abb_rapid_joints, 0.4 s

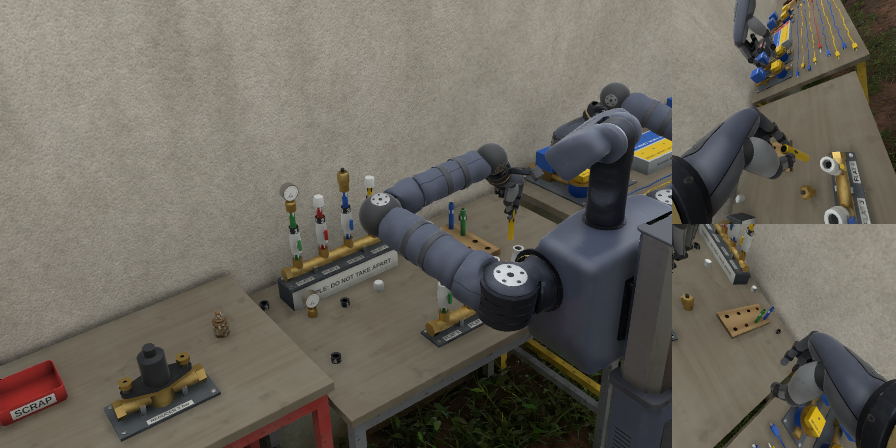R joints 93 81 -73 103 100 -72 -7, 499 -389 254, 0 1 -100, 87 49 0, 17, tips 15 25 125, 15 70 125, 7 43 74, -10 41 66, -22 39 60. L joints 99 13 -84 106 80 -62 33, 429 -132 228, 1 -2 -100, -43 90 -3, 3, tips 16 -33 124, 16 -57 126, 7 -45 63, -10 -43 56, -22 -42 51. Torso joints 595. Base. Camera -756 1034 1173, 75 -42 -50, -53 -85 -8
T_ROB_R: MoveAbsJ [93.3,81.4,-73.4,103.0,99.9,-72.3,-6.9], vmax, fine, tool0;
T_ROB_R: g_MoveTo 17.1;
T_ROB_R: Set_thumb [15.2,24.5,124.5];
T_ROB_R: Set_index [15.4,69.9,125.1];
T_ROB_R: Set_middle [6.6,43.4,73.7];
T_ROB_R: Set_ring [-9.7,40.6,65.7];
T_ROB_R: Set_little [-21.6,39.4,59.6];
T_ROB_L: MoveAbsJ [98.8,13.4,-84.0,105.6,80.4,-61.9,32.8], vmax, fine, tool0;
T_ROB_L: g_MoveTo 3.3;
T_ROB_L: Set_thumb [15.6,-32.7,123.7];
T_ROB_L: Set_index [16.3,-57.3,125.8];
T_ROB_L: Set_middle [6.7,-44.7,63.1];
T_ROB_L: Set_ring [-10.0,-43.0,55.7];
T_ROB_L: Set_little [-21.8,-41.6,50.7];
Set_torso [595.0];
Set_base [0.0,0.0,0.0];

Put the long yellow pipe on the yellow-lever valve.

T_ROB_R: MoveAbsJ [93.3,81.4,-73.4,103.0,99.8,-72.3,-6.9], vmax, fine, tool0;
T_ROB_R: g_MoveTo 17.0;
T_ROB_R: Set_thumb [15.3,24.1,124.8];
T_ROB_R: Set_index [15.5,69.5,125.5];
T_ROB_R: Set_middle [6.6,43.5,73.9];
T_ROB_R: Set_ring [-9.8,40.6,64.9];
T_ROB_R: Set_little [-21.3,39.4,59.4];
T_ROB_L: MoveAbsJ [100.1,14.2,-82.6,109.6,80.9,-63.7,36.3], vmax, fine, tool0;
T_ROB_L: g_MoveTo 0.4;
T_ROB_L: Set_thumb [16.6,-45.1,119.9];
T_ROB_L: Set_index [18.2,-45.1,121.1];
T_ROB_L: Set_middle [6.6,-44.1,63.7];
T_ROB_L: Set_ring [-10.1,-43.3,55.6];
T_ROB_L: Set_little [-21.1,-40.8,51.4];
Set_base [0.1,0.0,0.0];
